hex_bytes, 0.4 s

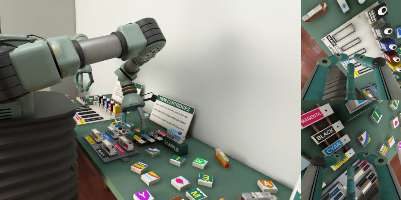R -27 337 778, 28 87 -42, -48 -25 -84, 32, tips 0 -24 146, 21 12 147, -21 12 146. L -345 261 1131, 0 100 0, 83 0 55, 17, tips 0 16 147, 14 -8 147, -14 -9 146. Base. Camera 390, 1 26 97, 100 -5 0

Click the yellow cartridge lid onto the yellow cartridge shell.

8258178EA80980B7E5C58800800800800800800800800800800800800800800800E13800800800800800800800800800800800800
